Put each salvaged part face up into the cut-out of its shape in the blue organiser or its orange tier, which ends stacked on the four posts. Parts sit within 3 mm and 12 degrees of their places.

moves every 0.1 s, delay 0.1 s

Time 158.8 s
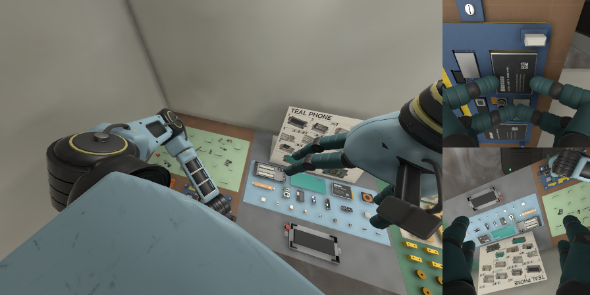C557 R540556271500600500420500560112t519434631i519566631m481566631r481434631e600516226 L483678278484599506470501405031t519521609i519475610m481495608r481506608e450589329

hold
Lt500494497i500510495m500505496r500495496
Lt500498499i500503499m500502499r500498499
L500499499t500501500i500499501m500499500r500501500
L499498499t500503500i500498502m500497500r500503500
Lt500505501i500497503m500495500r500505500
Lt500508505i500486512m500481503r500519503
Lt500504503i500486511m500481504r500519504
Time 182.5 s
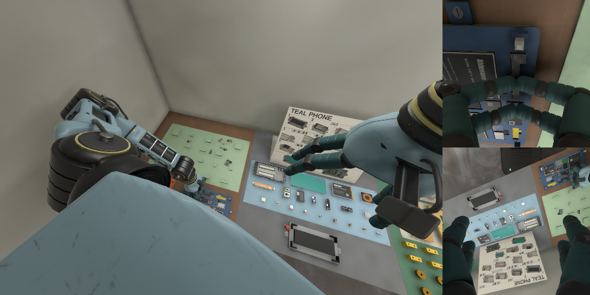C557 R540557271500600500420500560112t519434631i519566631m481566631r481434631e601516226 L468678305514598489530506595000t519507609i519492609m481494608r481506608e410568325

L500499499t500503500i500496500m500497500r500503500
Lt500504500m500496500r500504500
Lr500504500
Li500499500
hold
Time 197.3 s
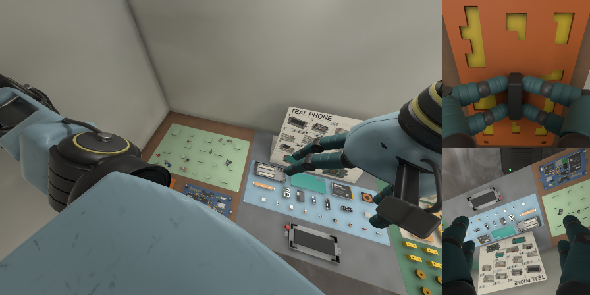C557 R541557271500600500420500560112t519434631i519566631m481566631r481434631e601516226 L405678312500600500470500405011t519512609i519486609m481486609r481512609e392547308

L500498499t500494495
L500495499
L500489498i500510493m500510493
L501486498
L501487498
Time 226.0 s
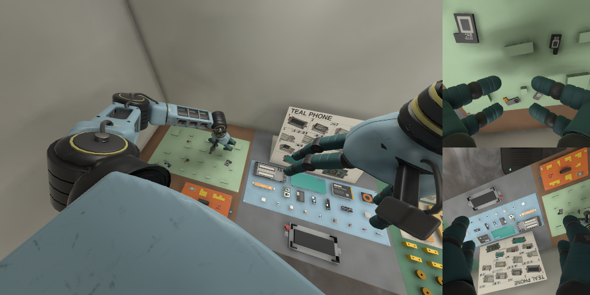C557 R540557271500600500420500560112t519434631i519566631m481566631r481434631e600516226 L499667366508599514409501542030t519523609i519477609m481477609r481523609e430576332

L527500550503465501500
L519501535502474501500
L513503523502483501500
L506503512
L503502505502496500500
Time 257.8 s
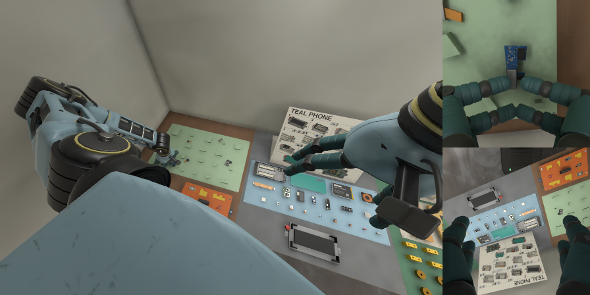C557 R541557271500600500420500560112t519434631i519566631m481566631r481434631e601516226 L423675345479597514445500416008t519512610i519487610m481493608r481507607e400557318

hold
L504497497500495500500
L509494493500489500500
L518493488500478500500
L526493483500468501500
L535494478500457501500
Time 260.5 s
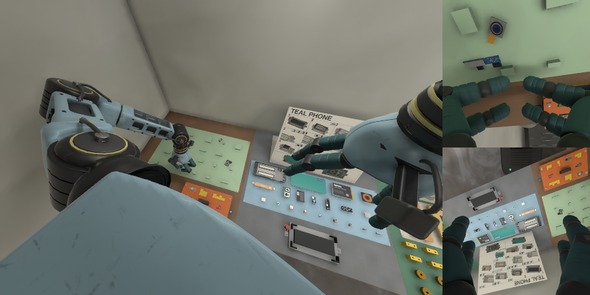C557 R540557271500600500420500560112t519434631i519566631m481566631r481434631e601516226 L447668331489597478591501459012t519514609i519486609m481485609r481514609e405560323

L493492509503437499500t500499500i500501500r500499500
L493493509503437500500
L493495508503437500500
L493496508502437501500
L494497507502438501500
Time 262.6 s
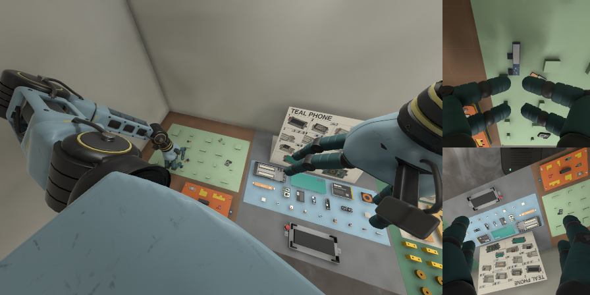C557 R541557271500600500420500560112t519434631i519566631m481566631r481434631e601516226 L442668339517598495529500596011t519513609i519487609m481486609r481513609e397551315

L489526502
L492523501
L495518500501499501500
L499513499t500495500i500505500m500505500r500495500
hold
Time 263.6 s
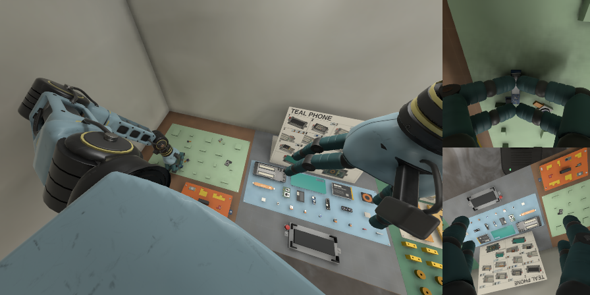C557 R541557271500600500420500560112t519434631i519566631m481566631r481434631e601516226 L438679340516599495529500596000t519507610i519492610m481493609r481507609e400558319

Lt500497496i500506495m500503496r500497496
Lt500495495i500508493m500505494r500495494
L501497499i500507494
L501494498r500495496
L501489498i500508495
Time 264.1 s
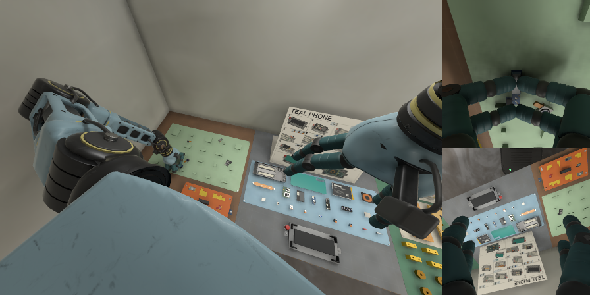C557 R541557271500600500420500560112t519434631i519566631m481566631r481434631e601516226 L439679340516599495529500596000t519508609i519492609m481494607r481506607e400558319

L500487498
hold
hold
L500497499
hold
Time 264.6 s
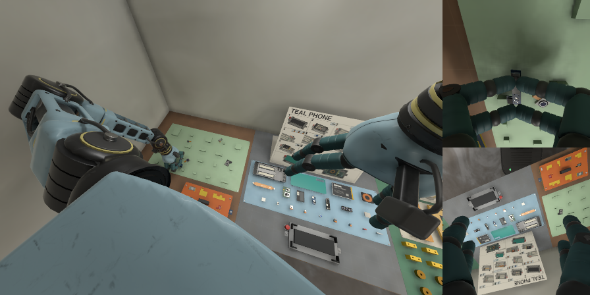C557 R541557271500600500420500560112t519434631i519566631m481566631r481434631e601516226 L439676339516599495529500596000t519507608i519491610m481494607r481506607e399556318

Lt500496498i500509492
hold
L501498498500502500500
L504496496500507500500
L509494492500514500500
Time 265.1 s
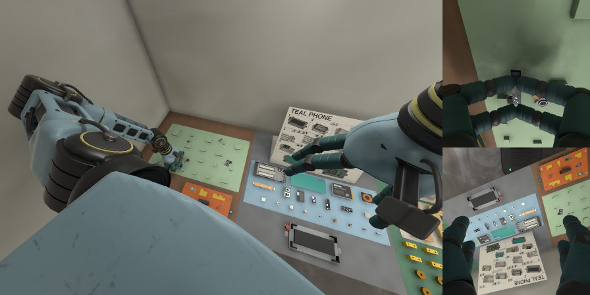C557 R541557271500600500420500560112t519434631i519566631m481566631r481434631e601516226 L439675339516599495529500596000t519507608i519491610m481494607r481506607e399555317

L516493487500525500500
L522493482499536500500
L529493477499547500500
L533493473499555500500
L536493471499559500500
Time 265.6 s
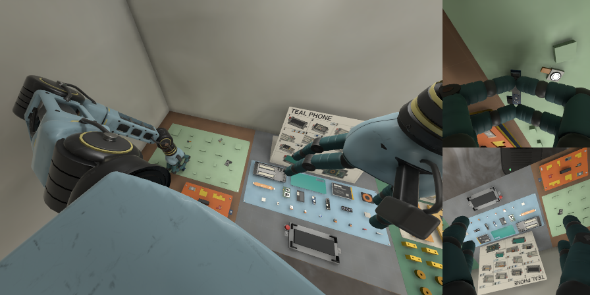C557 R541557271500600500420500560112t519434631i519566631m481566631r481434631e601516226 L445673334513599488565501576000t519507609i519491610m481494607r481506607e400556318

L536493471500561500500e516514514
L537494470500562501500e520515517
L537494470500562501500t500496498i500510491
L537495470500562501500
L537495469500562501500
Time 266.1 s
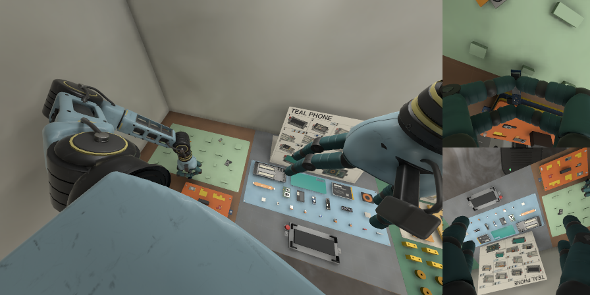C557 R541557271500600500420500560112t519434631i519566631m481566631r481434631e601516226 L459671322500598483600501505000t519507609i519492610m481494607r481506607e406561323

L537496469500562501500
L537496469500561501500
L537497468500561501500i500507494
L537498468500561501500
L537499468500562500500t500494495i500504499e551521514
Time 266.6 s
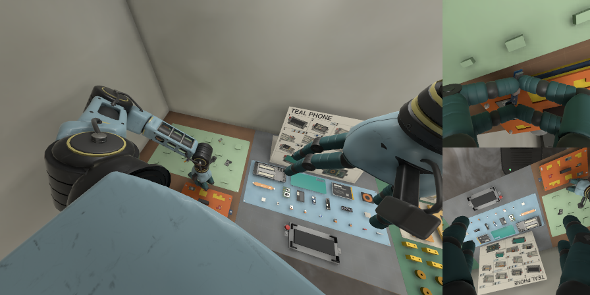C557 R540556271500600500420500560112t519434631i519566631m481566631r481434631e600516226 L473670311486598489571502430000t519509611i519495605m481494607r481506607e418570330

L536499469500561500500e554519512
L535499470500560500500
L532499472501556500500t500493494i500503501
L528499475501549500500
L523500479501540500500
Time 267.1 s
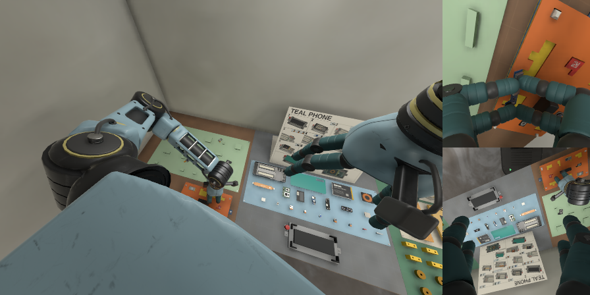C557 R540557271500600500420500560112t519434631i519566631m481566631r481434631e600516226 L486670300482598503500503400000t519509611i519495605m481494607r481506607e438578334

L517502484500529500500
L511504489500519500500
L506503494500511500500t500492492i500503500
hold
hold
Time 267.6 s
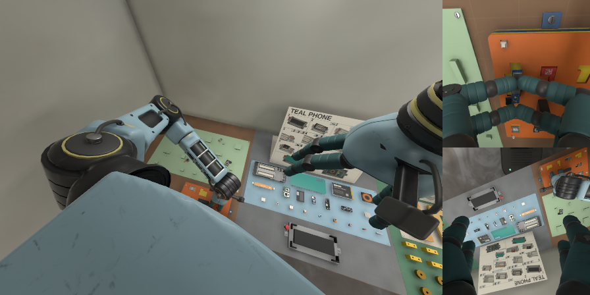C557 R540557271500600500420500560112t519434631i519566631m481566631r481434631e600516226 L491671295483598509466503406000t519508610i519492609m481494607r481506607e449581334

L500500499t500495496i500508494
Lt500498500i500510492
hold
Lt500500502m500505497
hold
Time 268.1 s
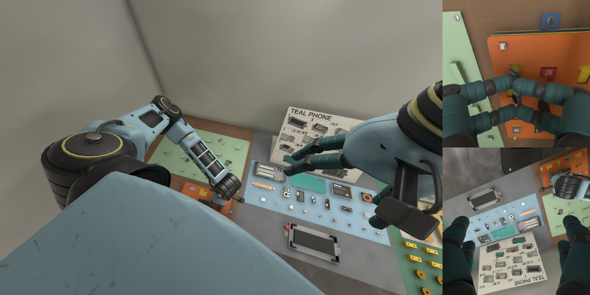C557 R540557271500600500420500560112t519434631i519566631m481566631r481434631e600516226 L492671295484598510465503406000t519504605i519490612m481494607r481506607e449581334

L499500499
Li500510490
hold
L499500500t500499501i500511489
hold
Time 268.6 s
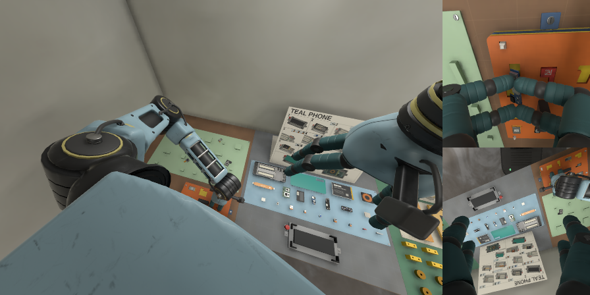C557 R540557271500600500420500560112t519434631i519566631m481566631r481434631e600516226 L492671295484598509466503406000t519505607i519491612m481494607r481506607e449581334

hold
hold
L500501499506499499500t500495496i500509493
L500503499512498498500i500506496
L500504499512498498500t500493494i500503500
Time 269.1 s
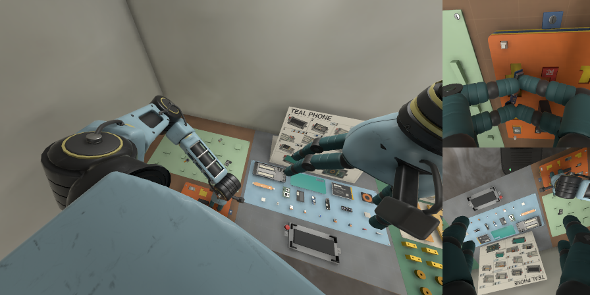C557 R540557271500600500420500560112t519434631i519566631m481566631r481434631e600516226 L492671296484598512466506406000t519509612i519496605m481494607r481506607e449581334

L500505498t500494495i500500502m500503498r500497498
L500505499t500496496i500498504m500501500r500499500
L500506499
L500505500t500495495
L499505499
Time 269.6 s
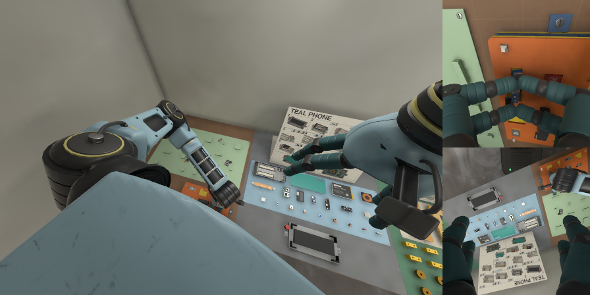C557 R540557271500600500420500560112t519434631i519566631m481566631r481434631e600516226 L492673296485597520468514407000t519508610i519493609m481494608r481506608e452584332

L499503499i500504498
hold
Lt500498499i500505496
hold
hold
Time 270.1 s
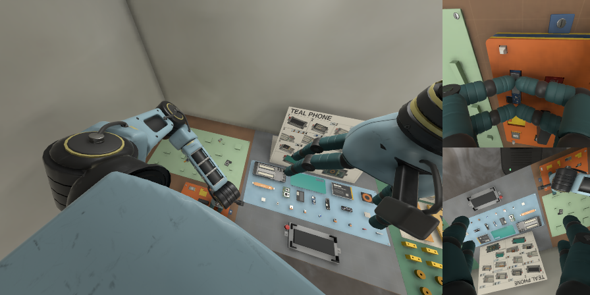C557 R540557271500600500420500560112t519434631i519566631m481566631r481434631e600516226 L492674296485597520468515407000t519507609i519491610m481493608r481506608e452585332

Lt500499499i500503498m500501499r500499499
L500499499t500500499i500500501m500500499r500500499
Lt500502500i500498500m500498500r500502500
Lt500504500i500495500m500496500r500504500
Lt500505500m500495500r500505500
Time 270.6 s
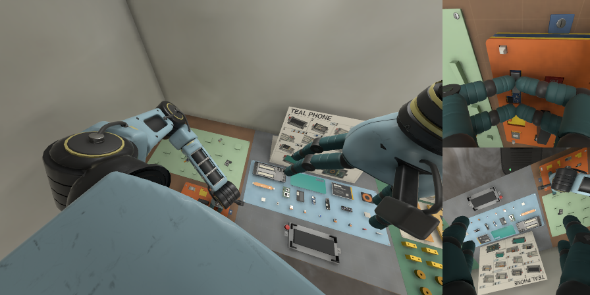C557 R540557271500600500420500560112t519434631i519566631m481566631r481434631e600516226 L492674296485597520468515407001t519508608i519491610m481492608r481508608e452585332

hold
Lt500502500i500498500m500498500r500502500
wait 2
L499496499
L498492500t500505500i500496499m500495500r500505500
L495487505500501500500t500505501r500505501
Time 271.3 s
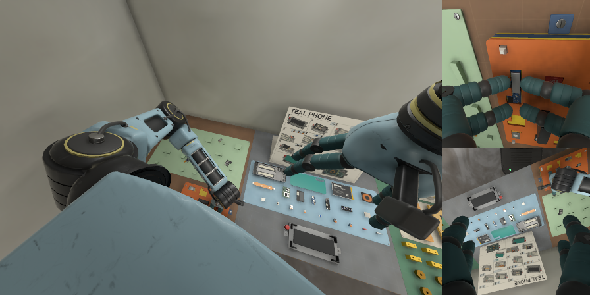C557 R540557271500600500420500560112t519434631i519566631m481566631r481434631e600516226 L492674296485597520468515407009t519512608i519486610m481488608r481512608e452585332

L490485512499503500500i500497499m500495501
L479486524498507500500
L468489537497511500500
L458491549497514501500r500501500
L452492556496516501500
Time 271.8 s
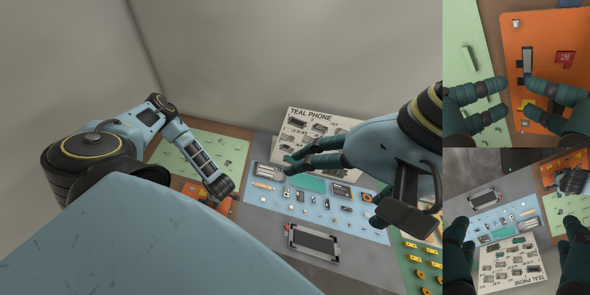C557 R540557271500600500420500560112t519434631i519566631m481566631r481434631e600516226 L487669302487597519462513408018t519517609i519483609m481483609r481516609e444578335

L448493560496517502500e428461490
L447494562495518502500e427466480
L445496563496518502500e434471474
L446497564496518502500e446476473
L448499561497518502500e458478476
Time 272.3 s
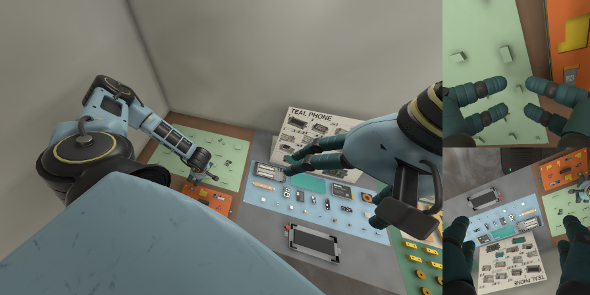C557 R540557271500600500420500560112t519434631i519566631m481566631r481434631e601516226 L468667325489598516442506418018t519517609i519483609m481483609r481517609e418564332

L452500557497517503500
L458500550498515503500
L465501541498512502500
L475502529499508501500
L483503519500506501500
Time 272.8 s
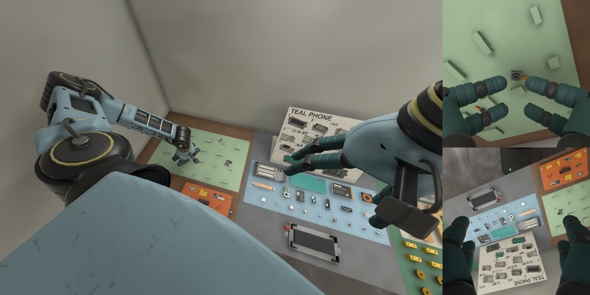C557 R541557271500600500420500560112t519434631i519566631m481566631r481434631e601516226 L451667346489599513426501432018t519517609i519483609m481483609r481517609e406557324

L491503510
hold
hold
hold
hold
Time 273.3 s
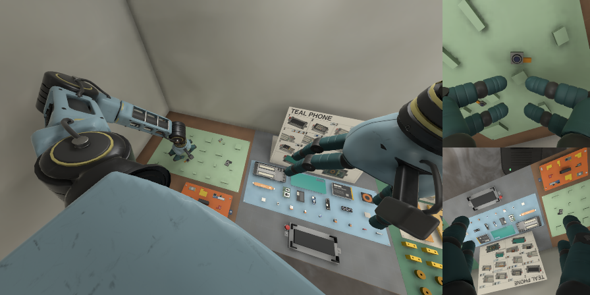C557 R541557271500600500420500560112t519434631i519566631m481566631r481434631e601516226 L446668352489598514423500436018t519517609i519483609m481483609r481517609e405557324

hold
hold
hold
L501499498
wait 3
L501506496
L503514495
L504522493
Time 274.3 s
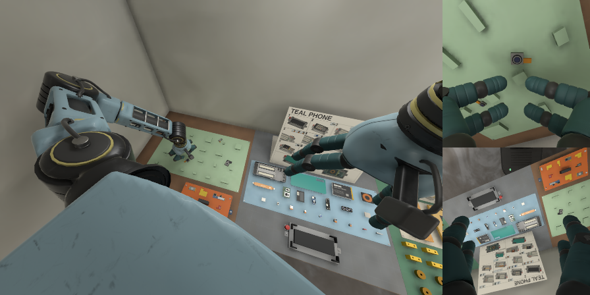C557 R541557271500600500420500560112t519434631i519566631m481566631r481434631e601516226 L446669351489598514423500436018t519517609i519483609m481483609r481517609e406557324

L505526493499500500500
L503523495
L501518497t500495500i500505500m500505500r500495500
L500511498
Lt500495500i500505500m500505500r500495500
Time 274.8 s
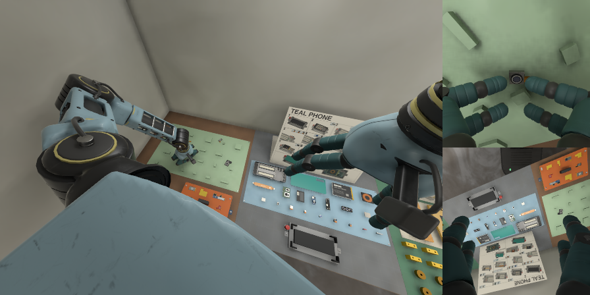C557 R540557271500600500420500560112t519434631i519566631m481566631r481434631e601516226 L448677350489599513423499436017t519516609i519483609m481483609r481516609e411561328

Lt500495500i500505500m500505500r500495500
L500500499t500495500i500505500m500505500r500495500
L500500499t500499500i500501500m500505500r500495500
Lt500500499m500505500r500495500
Lt500498499m500503500r500497500
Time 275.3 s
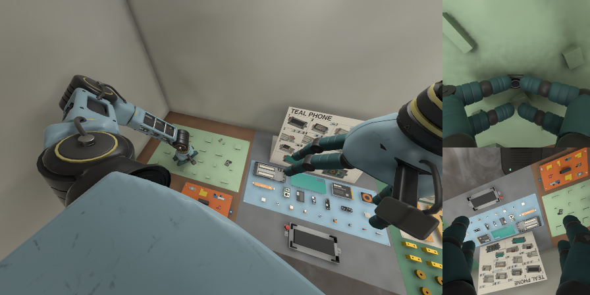C557 R540557271500600500420500560112t519434631i519566631m481566631r481434631e601516226 L448679350489599513423500436007t519511610i519487610m481491609r481509609e412562328

Lt500496498i500504497m500502498r500498498
Lt500494497i500507496m500504496r500496496
Lt500494496i500509495m500506495r500495495
L500498499
L500495499i500509494
L500491499m500504496
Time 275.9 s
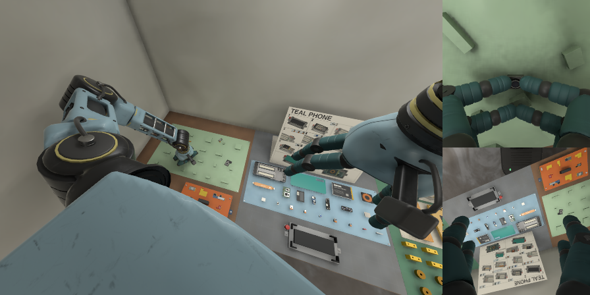C557 R540557271500600500420500560112t519434631i519566631m481566631r481434631e601516226 L448679350489599513423500436007t519511610i519487610m481494608r481506608e412562328

L500487499
L500489499
hold
L500496499
hold
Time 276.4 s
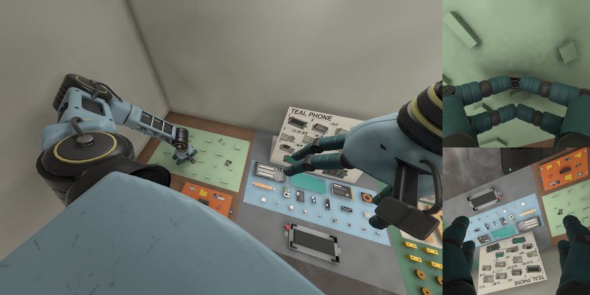C557 R540557271500600500420500560112t519434631i519566631m481566631r481434631e601516226 L448676350489599513423500436007t519511610i519487610m481494607r481506607e410560327

hold
hold
L501496493501494500500
L501494486501488500500
L502492474501477500500
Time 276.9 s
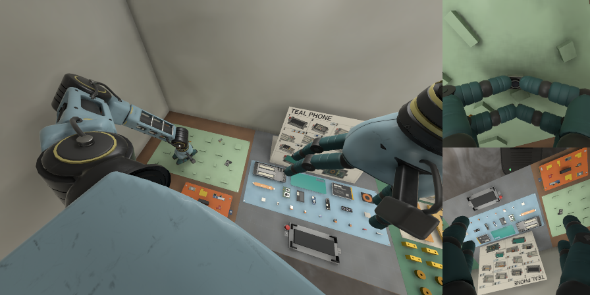C557 R540557271500600500420500560112t519434631i519566631m481566631r481434631e601516226 L447675349489599513424500436007t519511610i519487610m481494607r481506607e410560327

L503491463500467500500
L504491452500456500500
L504491443500448500500
L505491438500443500500
L505492434500441500500
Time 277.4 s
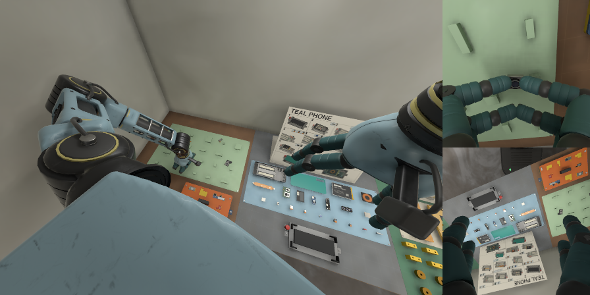C557 R541557271500600500420500560112t519434631i519566631m481566631r481434631e601516226 L448672336484598508458500409007t519511610i519487610m481494607r481506607e407560325

L505493433500439501500
L505494433500439501500
L504496433500439501500
L504497434500439500500
L504498436500441500500
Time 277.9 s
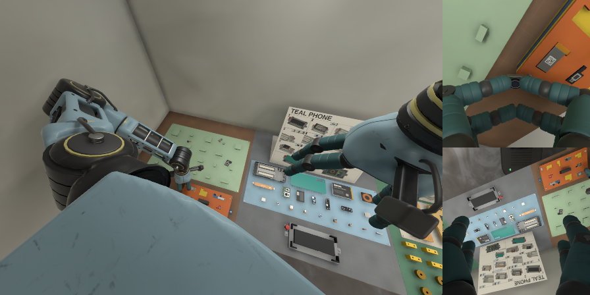C557 R540557271500600500420500560112t519434631i519566631m481566631r481434631e601516226 L450670311483598495535501406007t519511610i519487610m481494607r481506607e406562324

L504499439500443500500e501508498
L504499445499450500500
L503500454499458500500
L502502465499469500500
L501503476499478500500
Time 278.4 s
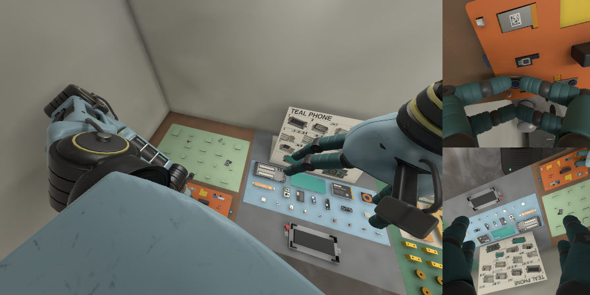C557 R541557271500600500420500560112t519434631i519566631m481566631r481434631e601516226 L452670289491598485588501453007t519511610i519487610m481494607r481506607e406565323

L501503486
L500502492500494500500
hold
L500500498
hold
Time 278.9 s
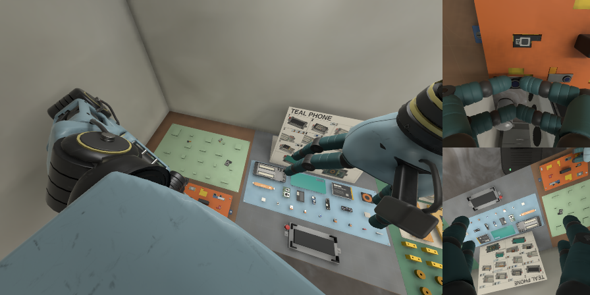C557 R541557271500600500420500560112t519434631i519566631m481566631r481434631e601516226 L452671283494598483596501471007t519511610i519487610m481494607r481506607e406567322

hold
hold
hold
L500500500
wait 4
L500504498
L500507498501499501500
L500509497
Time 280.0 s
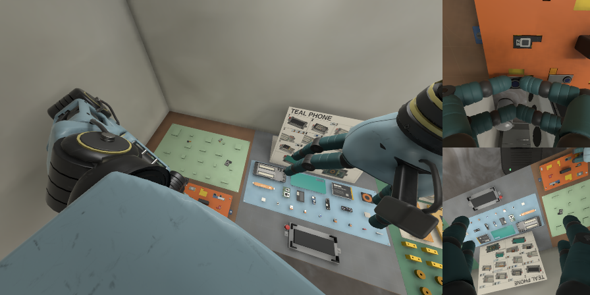C557 R541557271500600500420500560112t519434631i519566631m481566631r481434631e601516226 L452671283494598483596501471007t519511610i519487610m481494607r481506607e406567322

L500508498
L500507499
L500506499
hold
hold
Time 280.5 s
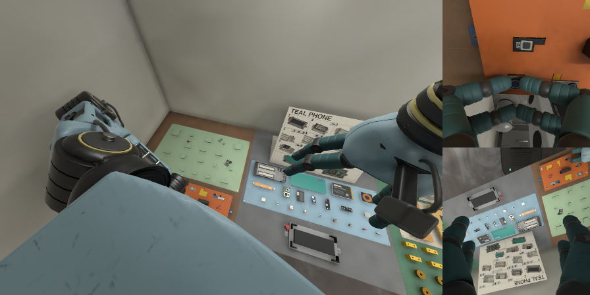C557 R541557271500600500420500560112t519434631i519566631m481566631r481434631e601516226 L452674282493598484596502472007t519511610i519487610m481494607r481506607e408569323

L500501499
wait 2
L500500499t500497499i500505497m500502499r500498499
Lt500501500i500501500m500499500r500499500
Lt500502500i500498500m500498500r500502500
Lt500505500i500495500m500496500r500504500
Lt500507500i500493500m500493500r500508500
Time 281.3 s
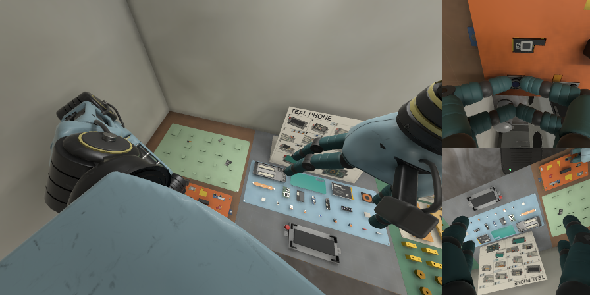C557 R541557271500600500420500560112t519434631i519566631m481566631r481434631e601516226 L452674283493598484596502472008t519512609i519487610m481492608r481507608e408570323

Li500493500m500493501r500508501
Lt500505500i500494499m500494501
Li500497499r500504501
L500499499i500501500
L500496499i500504500
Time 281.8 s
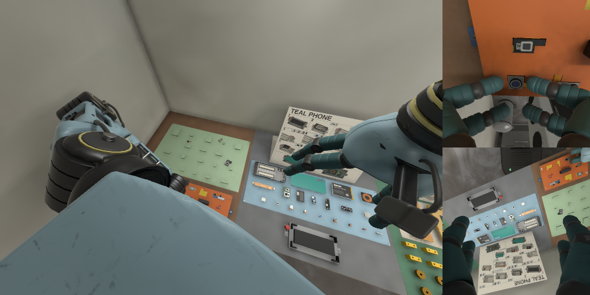C557 R541557271500600500420500560112t519434631i519566631m481566631r481434631e601516226 L452674283493598484596502472023t519518609i519479609m481485609r481515609e408570323

L500492500500501500500
L499488507500504500500t500498500i500503500
L498486518500509500500t500495500i500504500m500501500r500498500
L496487538500517500500t500498499i500502499m500502499r500497499
L494489556500525500500t500497500i500502500m500501500r500498500
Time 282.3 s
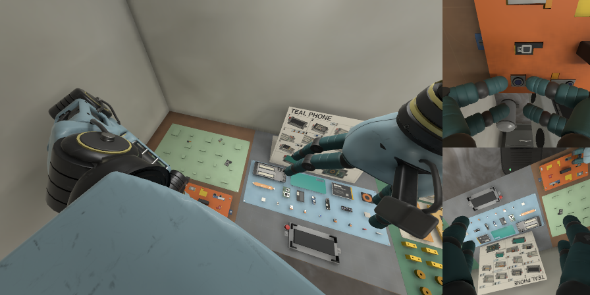C557 R541557271500600500420500560112t519434631i519566631m481566631r481434631e601516226 L451671286492598484594502467016t519516609i519484609m481485609r481515609e407567323

L493491573500532500500t500499499i500503499m500503499r500497499
L492492582499536500500t500500501i500500501m500500501r500500501
L492493588500539499500t500499499i500503499m500503499r500497499
L491494590500540499500t500499501i500500501m500499501r500501501
L491495590500541499500
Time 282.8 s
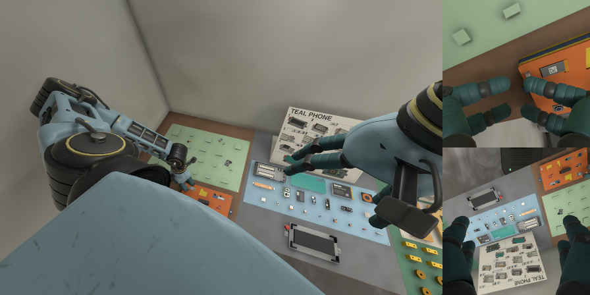C557 R541557271500600500420500560112t519434631i519566631m481566631r481434631e601516226 L449668314487598488572501430012t519515608i519487609m481487608r481513608e403559321

L490496591500541500500
L490497591500541500500i500499500
L491498591500541500500
L491499588500540500500e523506518
L492499584501538500500e526507519
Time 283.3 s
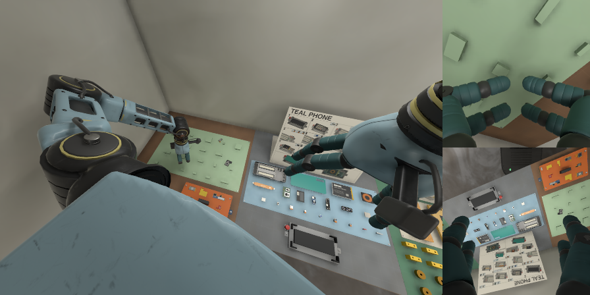C557 R541557271500600500420500560112t519434631i519566631m481566631r481434631e601516226 L445667350483598495526500403012t519514609i519486609m481486609r481514609e406559324

L492500574501534500500e526506518
L494500563501529500500
L495502546501522500500
L497503531502515500500
L498503516
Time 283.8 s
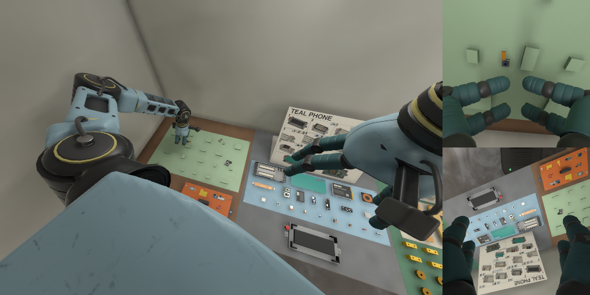C557 R540557271500600500420500560112t519434631i519566631m481566631r481434631e601516226 L442668376483599501486499401012t519514609i519486609m481486609r481514609e416561330

hold
hold
hold
L500500499500501500500
hold
hold
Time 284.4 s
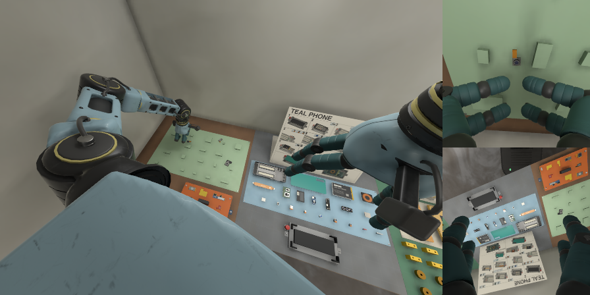C557 R540557271500600500420500560112t519434631i519566631m481566631r481434631e601516226 L442669379483598503481500402012t519514609i519486609m481486609r481514609e418563331

hold
L500506498
L499514498
L499522498
L498525499
